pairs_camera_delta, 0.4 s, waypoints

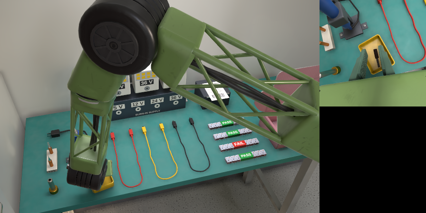R -210 211 1083, -8 17 98, 99 -10 10, 30. Base. Camera 931, 0 -74 -67

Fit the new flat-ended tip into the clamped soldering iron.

position x=-35 y=-44 z=-34 rotation rx=-9.7 ry=+4.8 rz=+3.1 | base forward=+0 left=+0 turn_left=+0.0
